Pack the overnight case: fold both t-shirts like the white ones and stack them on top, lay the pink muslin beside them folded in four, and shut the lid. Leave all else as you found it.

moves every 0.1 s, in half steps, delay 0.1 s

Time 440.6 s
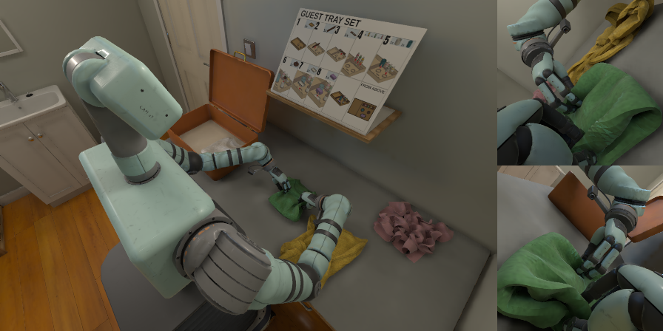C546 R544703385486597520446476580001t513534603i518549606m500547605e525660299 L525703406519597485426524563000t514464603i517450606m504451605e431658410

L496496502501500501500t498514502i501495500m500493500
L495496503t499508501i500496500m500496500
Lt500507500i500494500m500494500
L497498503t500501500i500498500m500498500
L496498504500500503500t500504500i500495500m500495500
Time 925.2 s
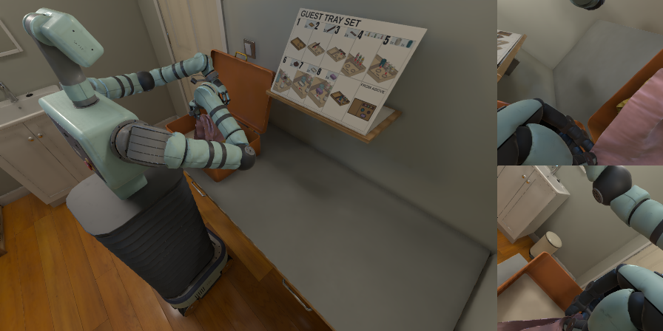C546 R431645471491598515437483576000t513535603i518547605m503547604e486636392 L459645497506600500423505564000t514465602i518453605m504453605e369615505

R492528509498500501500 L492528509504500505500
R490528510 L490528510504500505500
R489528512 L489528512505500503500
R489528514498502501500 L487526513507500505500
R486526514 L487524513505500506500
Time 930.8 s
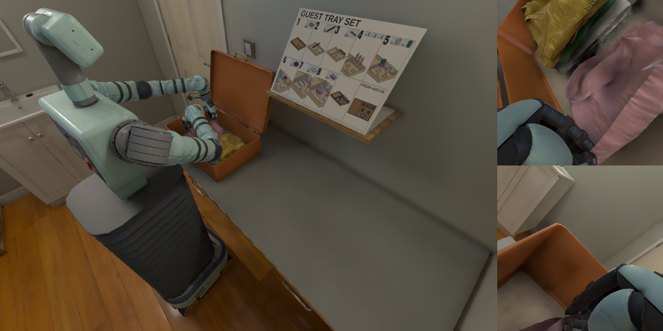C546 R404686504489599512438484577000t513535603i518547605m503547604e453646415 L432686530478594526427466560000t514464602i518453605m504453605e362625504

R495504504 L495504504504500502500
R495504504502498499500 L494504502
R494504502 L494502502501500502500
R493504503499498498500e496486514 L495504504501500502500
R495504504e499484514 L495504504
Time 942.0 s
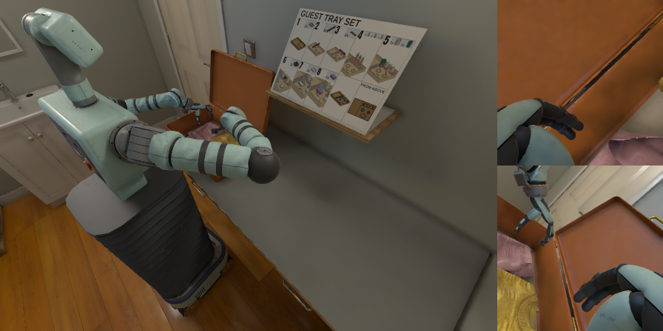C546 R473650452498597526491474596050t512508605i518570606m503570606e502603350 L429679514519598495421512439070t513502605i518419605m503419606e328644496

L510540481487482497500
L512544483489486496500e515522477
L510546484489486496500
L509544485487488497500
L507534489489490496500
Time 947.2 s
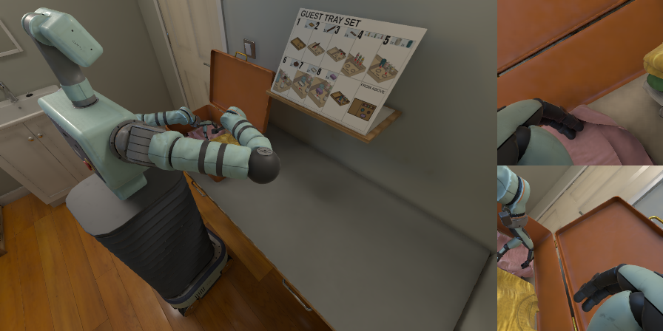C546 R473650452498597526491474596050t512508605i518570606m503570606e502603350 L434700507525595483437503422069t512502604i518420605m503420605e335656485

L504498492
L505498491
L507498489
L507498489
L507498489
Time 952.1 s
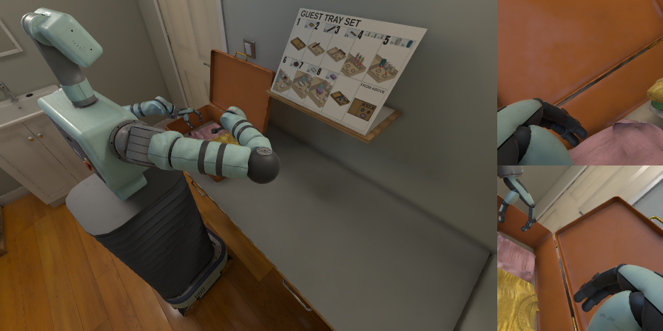C546 R473650452498597526491474596050t512508605i518570606m503570606e502603350 L417677505536593491427521435043t513488605i518433605m504431605e310648488

L511516473498510507500t500501500m500501500
L513518474498510507500m500501500
L511518476498510507500t500498500i500502500
L510518477498510507500t500491499i500506499m500503500
L509520480498510507500t500499500i500501500m500500501
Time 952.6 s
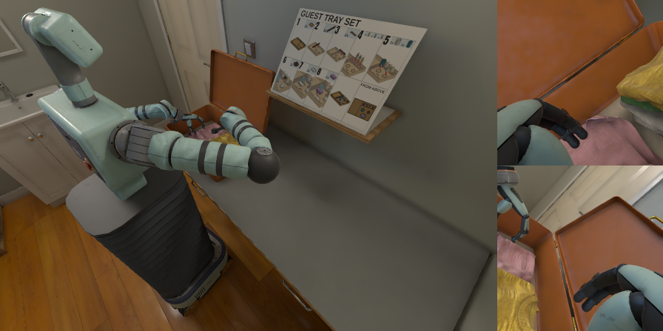C546 R473650452498597526491474596050t512508605i518570606m503570606e502603350 L420683497528595486420515441041t513487604i518433606m504434605e315649489

L510520484498508507500t500493499i500504499m500503499
L509522485498508507500t500501500i500500501m500502500
L507524487499508506500i500501500
L507524489
L508524491498502501500
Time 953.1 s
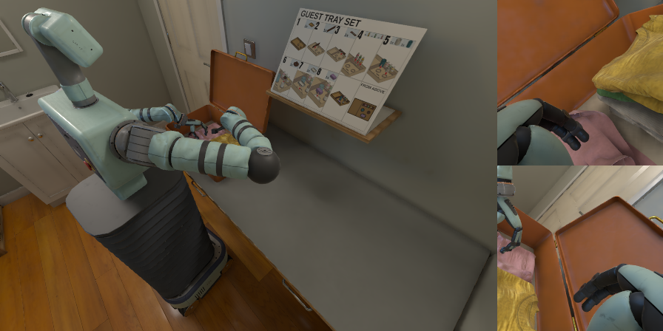C546 R473650452498597526491474596050t512508605i518570606m503570606e502603350 L423690492520596483415509448033t513483604i518437605m504437605e320650489

L505528491
L505530493500500500500
L503526495
L502518496
L502510499
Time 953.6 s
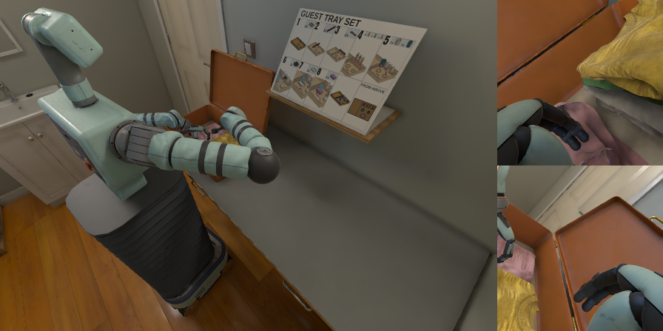C546 R473650452498597526491474596050t512508605i518570606m503570606e502603350 L425698491520596482415508449034t513484604i518437605m504437605e322653486

L500504500
hold
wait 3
L498496501t500496500i500503500m500502500
Lt500499500i500502500
Lt500494500i500505500m500507500
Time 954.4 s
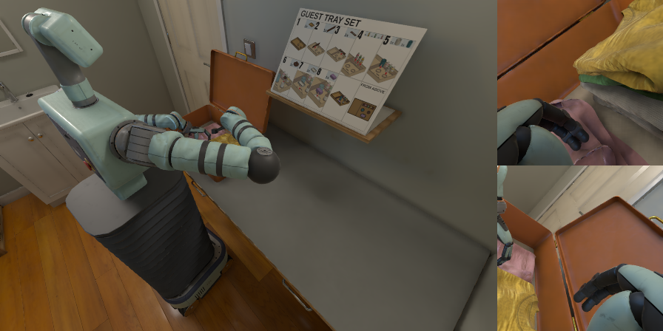C546 R473650452498597526491474596050t512508605i518570606m503570606e502603350 L426700491520596482415508449033t513483604i518438605m504437605e323654486

L500498503t500496500i500504500m500505500
Lt500494500i500507500m500507500
L498496501t500491500i500505500m500505500
L498496501t500497500i500505500m500505500
L501496502t500497500i500505500m500505500
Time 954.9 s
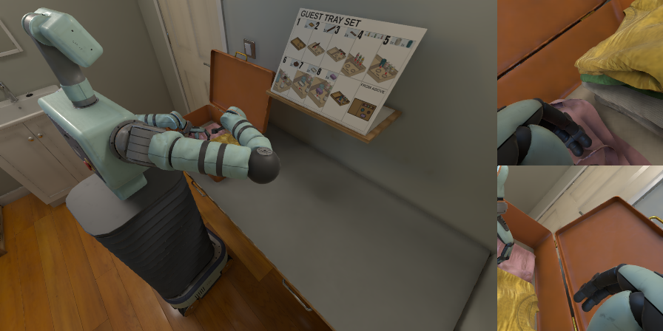C546 R473650452498597526491474596050t512508605i518570606m503570606e502603350 L426700492520596482415508449015t513474604i518446605m504446605e323653486

Lt500497500i500505500m500505500
L498498501i500505500m500505500
Lt500496500i500505500m500505500
Lt500496500i500505500m500505500
Lt500496500i500506500m500505500
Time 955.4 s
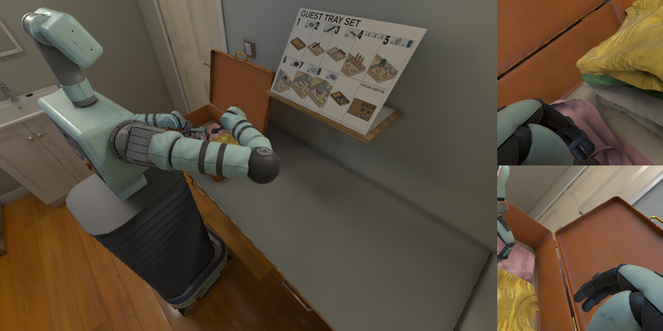C546 R473650452498597526491474596050t512508605i518570606m503570606e502603350 L426700492520596482415508449005t513471604i518453606m504453605e323653486

Lt500496500i500506499m500505500
Lt500496500i500506498m500506499
Lt500494500m500506499
Lt500496498i500503499m500503498
Lt501489496i499506498m500504497
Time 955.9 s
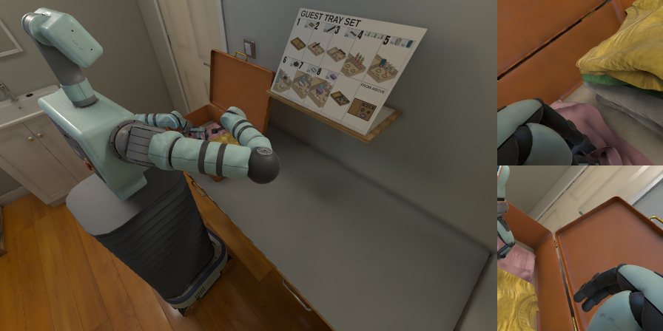C546 R473650452498597526491474596050t512508605i518570606m503570606e502603350 L426700492520596482415508449000t513469606i518458605m504458606e323653486

Lt501483494i498510496m500506497
Lt501482494i498511496
Lm501506497
hold
Lm501507497
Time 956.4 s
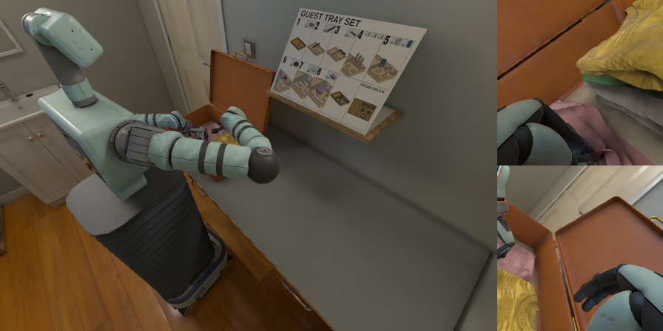C546 R473650452498597526491474596050t512508605i518570606m503570606e502603350 L426700492520596482415508449000t512468605i516460605m503459606e323653486

hold
L499496498
L499492498e501494507
L499488498i501509496
L499484496
L501480494
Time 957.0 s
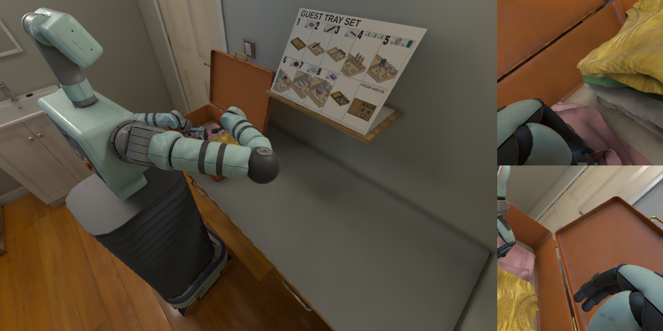C546 R473650452498597526491474596050t512508605i518570606m503570606e502603350 L426699492520596482415508449000t512468605i516461604m503460606e323652487

L501480494
L501482494
L502484493
L502484493499500498500
L504484492497500497500
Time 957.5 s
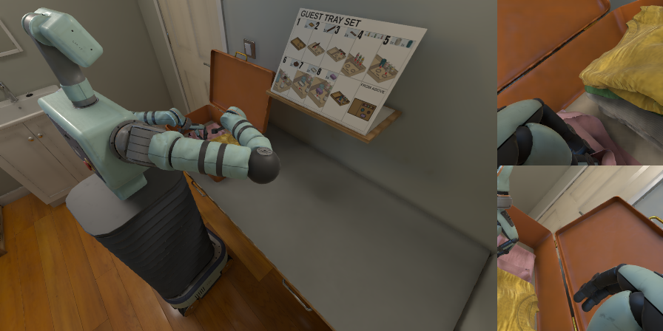C546 R473650452498597526491474596050t512508605i518570606m503570606e502603350 L427694491520596482415508449000t512468605i516462604m503460606e324652488

L502486490495500497500
L504486489495500497500
L506486488496500495500
L507488487496500495500
L507490487495500497500
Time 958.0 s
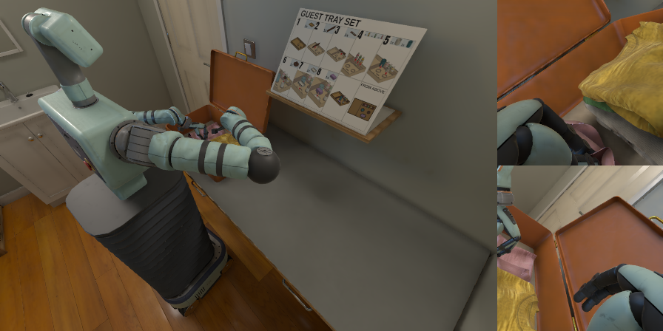C546 R473650452498597526491474596050t512508605i518570606m503570606e502603350 L429691488523595478415509448000t512468605i516462604m503460606e324652488

L507492489
L504494492497500497500
L501496494
hold
hold
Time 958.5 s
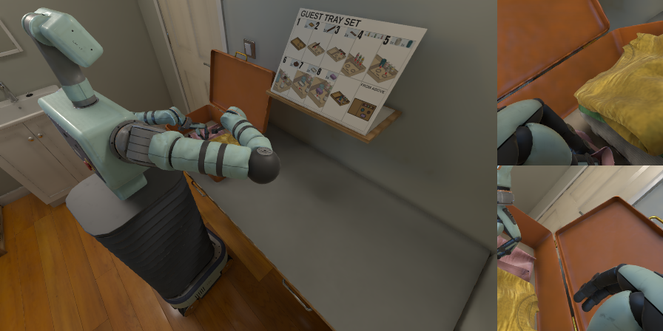C546 R473650452498597526491474596050t512508605i518570606m503570606e502603350 L430690486525594476415509448000t512468605i516462604m503460606e325653487

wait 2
L497500503
L497502505
L495506507
L493508508
L492508509
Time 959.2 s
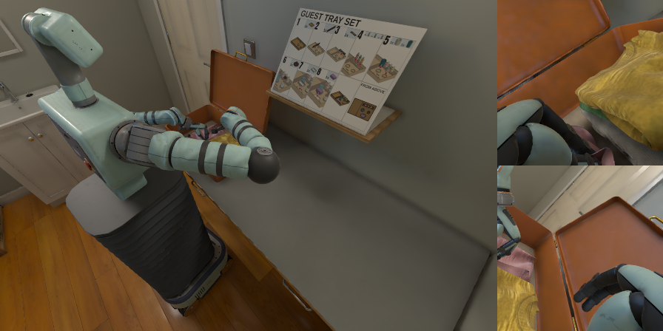C546 R473650452498597526491474596050t512508605i518570606m503570606e502603350 L429691487525594476415509448000t512468605i516462604m503460606e324653487

L492508509
L492508509
L492508509
L492508509
L491508508501500502500
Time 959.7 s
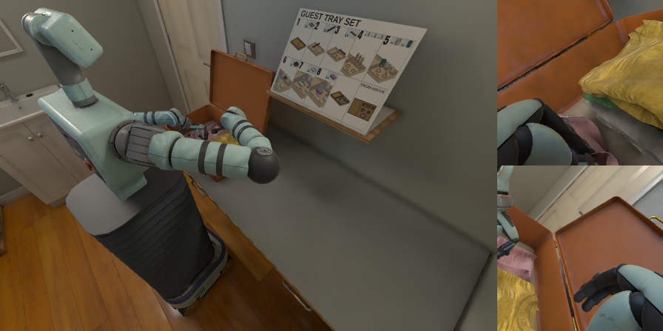C546 R473650452498597526491474596050t512508605i518570606m503570606e502603350 L428694490525594476415509448000t512468605i516462604m503460606e323652488

L491508508504500502500
L491506508505500503500
L489506509504500505500
L489506509504500505500
L491506508505500503500
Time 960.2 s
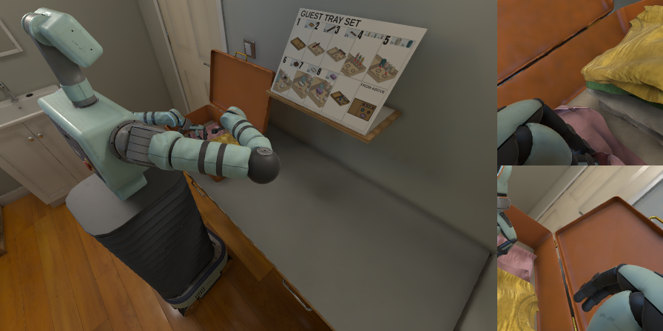C546 R473650452498597526491474596050t512508605i518570606m503570606e502603350 L425697492523595479415508448000t512468605i516462604m503460606e322652488

L491506508505500503500
L492502506505500503500
L494500505
hold
hold
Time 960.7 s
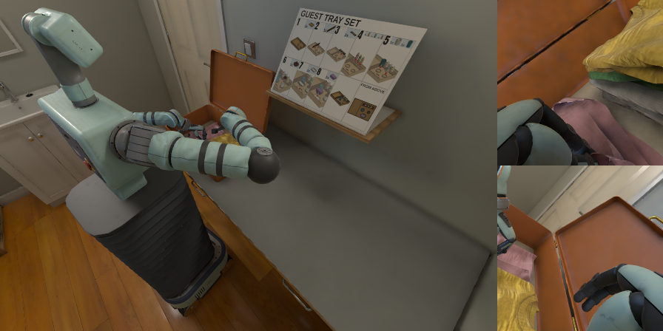C546 R473650452498597526491474596050t512508605i518570606m503570606e502603350 L424698494520596482415508448000t512468605i516461604m503460606e321651488

hold
L499498496
L499496493
L498496488
L499496486
L500496487
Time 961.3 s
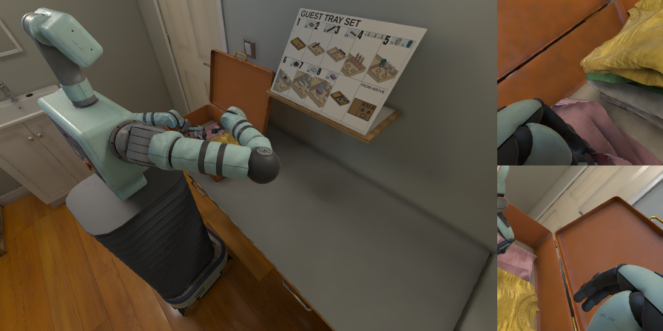C546 R473650452498597526491474596050t512508605i518570606m503570606e502603350 L424698492520596482415508449000t512468605i516461604m503460606e321652487

L500496487
L498496488
hold
L497498497
hold
L499498498
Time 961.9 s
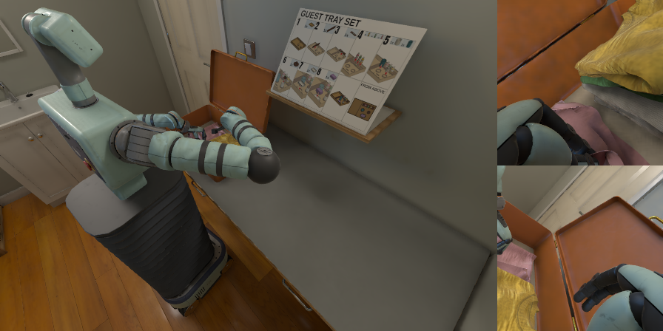C546 R473650452498597526491474596050t512508605i518570606m503570606e502603350 L424698490520596482415508448000t512468605i516461604m503460606e321653486

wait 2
Lt501489496i501502499m501501498
Lt501501498i501492501m501490499
Lt500509499i501483501m500485499
Lt500510499i501482501m500485499
Li501486500m500491500
Lt500504500i500495500
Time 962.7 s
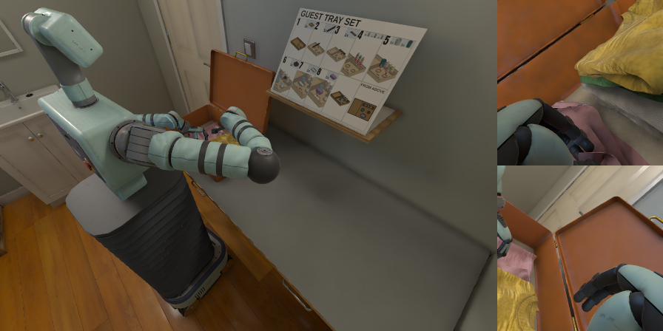C546 R473650452498597526491474596050t512508605i518570606m503570606e502603350 L424698490520596482415508448018t512476604i517445606m503445605e321653486

hold
Li500501500
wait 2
L497484500
L497472500
L496466501500502500500
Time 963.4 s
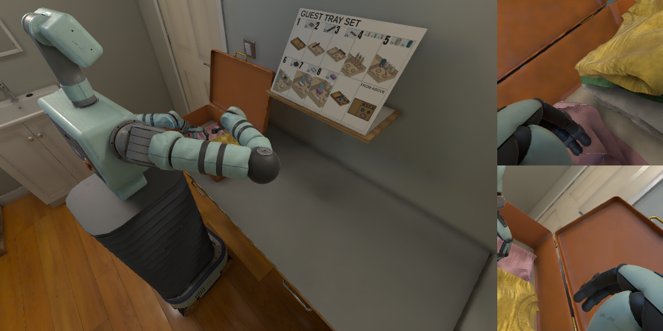C546 R473650452498597526491474596050t512508605i518570606m503570606e502603350 L424697490520596482415508449022t513478604i518443605m503443605e321653486

L496464501503506500500
L498470504507514502500
L499480508510524502500
L500484510511528504500
L502486512511530504500
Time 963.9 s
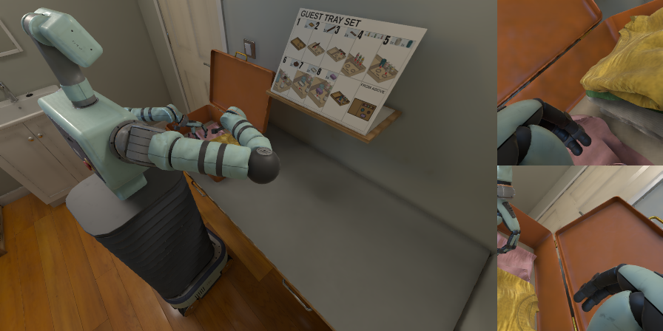C546 R473650452498597526491474596050t512508605i518570606m503570606e502603350 L424690492517597485410509458022t513478604i518443605m503443605e321647492

L504486515513530503500
L504488515513528503500
L505490516511528504500
L505490516511528504500
L505492516511528504500
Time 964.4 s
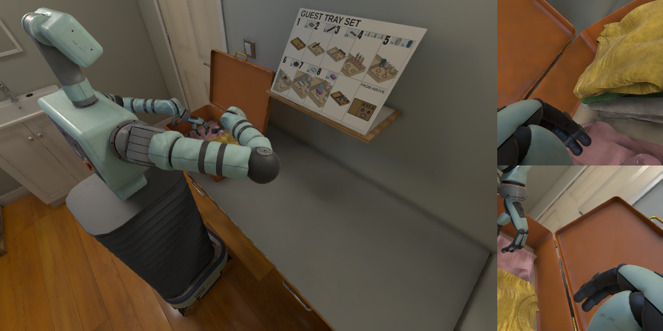C546 R473650452498597526491474596050t512508605i518570606m503570606e502603350 L425687496510599492401509486022t513478604i518443605m503443605e324638500

L506494513510530502500
L507496512508530501500
L506498513507530502500
L504500512504530502500
L504500512500530500500
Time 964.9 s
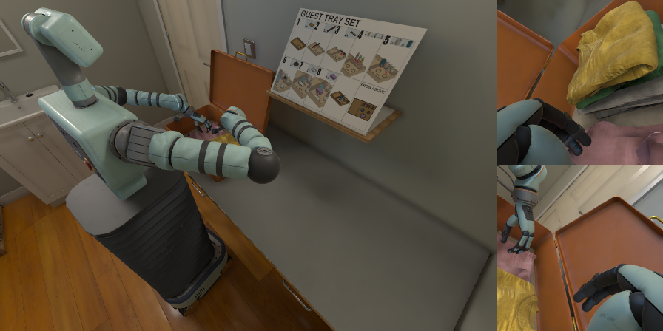C546 R473650452498597526491474596050t512508605i518570606m503570606e502603350 L427687500507600499401507515022t513478604i518443605m503443605e329631506

L506502511500532500500
L506502511500532500500
L506506511500532500500
L506506511500532500500
L506508511500530500500
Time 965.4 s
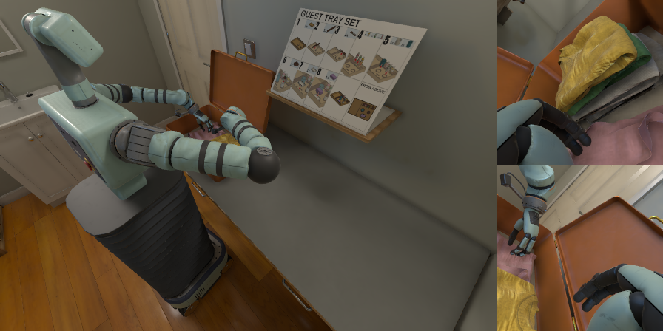C546 R473650452498597526491474596050t512508605i518570606m503570606e502603350 L429688504506600497410507543022t513478604i518443605m503443605e336629507

L508510509500530500500
L508512509500532500500
L506512508500530500500
L505510506500522500500
L503506503502516499500
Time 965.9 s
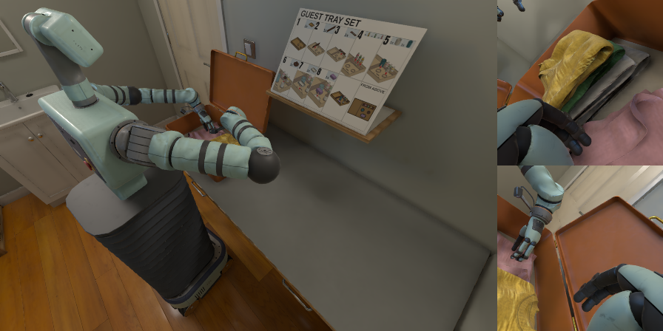C546 R473650452498597526491474596050t512508605i518570606m503570606e502603350 L431692507505600494428507569022t513478604i518443605m503443605e349632504

hold
L499498498500502500500
hold
hold
L498502501501500502500
